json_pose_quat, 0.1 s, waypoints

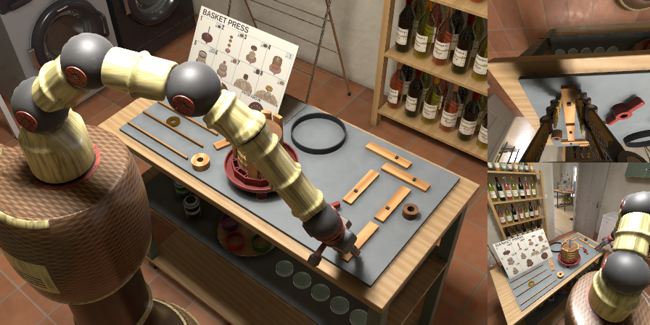R 282 -679 40, 46 -10 -88, 22 98 0, 29. Base. Camera -622 -974 1315, 59 39 -71, 49 -87 -7
{"arm": {"position": [0.282, -0.679, 0.040], "rotation": [0.242, 0.105, 0.964, -0.025], "gripper": 0.029}, "base": [0.000, 0.000, 0.000]}

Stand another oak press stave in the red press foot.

{"arm": {"position": [0.283, -0.679, 0.070], "rotation": [0.238, 0.105, 0.965, -0.021], "gripper": 0.020}, "base": [0.001, 0.001, 0.000]}
